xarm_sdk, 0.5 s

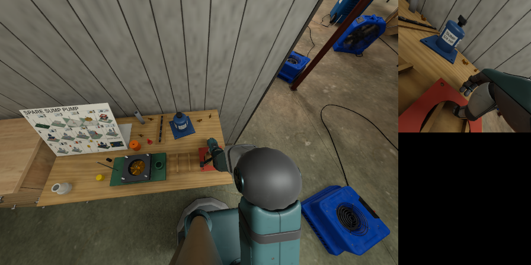R 51 521 877, 0 15 -99, 2 99 15, 35, tips 15 22 124, 24 72 125, 7 72 125. Base. Head 83 62. Camera -52 237 1635, 6 47 -88, 99 -12 0
arm.set_servo_cartesian([50.9, 521.5, 877.0, 171.5, -0.4, 178.9])
arm.set_gripper_position(310)
arm.move_thumb(15.0, 21.7, 124.4)
arm.move_index(23.6, 71.6, 125.2)
arm.move_middle(6.7, 71.7, 125.3)
base.move(0.0, 0.0, 0.0)
head.move(83.1, 61.9)

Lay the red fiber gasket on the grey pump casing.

arm.set_servo_cartesian([50.9, 520.9, 875.3, 171.5, -0.4, 178.9])
arm.set_gripper_position(211)
arm.move_thumb(15.0, 27.6, 124.4)
arm.move_index(23.6, 65.7, 125.3)
arm.move_middle(6.7, 65.6, 125.3)
base.move(0.1, 0.0, 0.0)
